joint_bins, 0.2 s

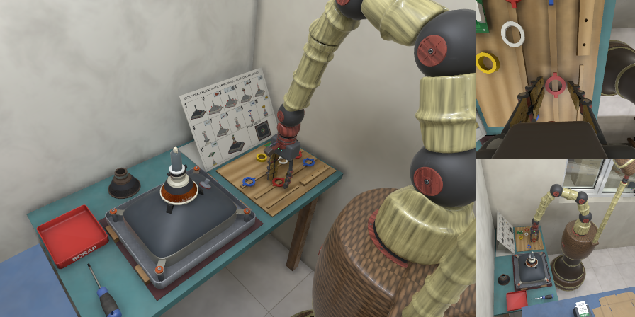R joints 25 25 45 93 0 16 75, 470 -202 27, 0 0 -100, -99 17 0, 54. Torso joints 227. Base. Camera 81 609 834, 45 -63 -63, -79 -61 5

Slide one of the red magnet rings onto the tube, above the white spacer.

128 128 128 128 128 128 128 67 128 128 128 128
